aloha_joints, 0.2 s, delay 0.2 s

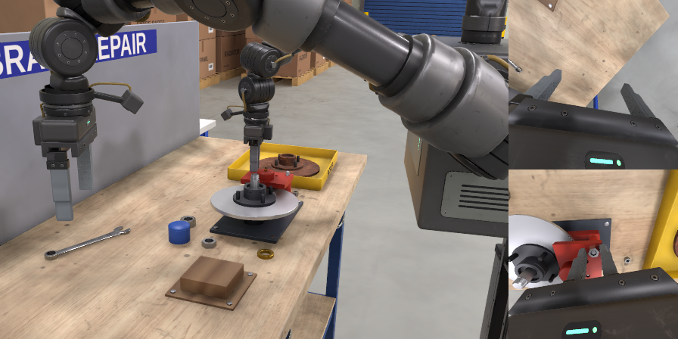R joints 112 48 -126 104 -68 9 -41, 503 -392 113, 0 0 -100, 6 -100 0, 25. L joints 123 23 -131 72 -74 37 149, 620 313 271, 0 0 -100, -27 96 0, 110. Torso joints 733. Base. Camera 234 946 544, 19 -93 -31, -98 -21 3
[2.141, 0.396, -2.291, 1.250, -1.294, 0.643, 2.599, 1.00, 1.948, 0.846, -2.206, 1.808, -1.180, 0.162, -0.719, 0.23, 0.733, 0.000, 0.000, 0.000]

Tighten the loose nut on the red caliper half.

[2.140, 0.397, -2.291, 1.250, -1.293, 0.642, 2.599, 1.00, 1.957, 0.838, -2.231, 1.809, -1.161, 0.163, -1.248, 0.23, 0.733, 0.000, 0.000, 0.000]
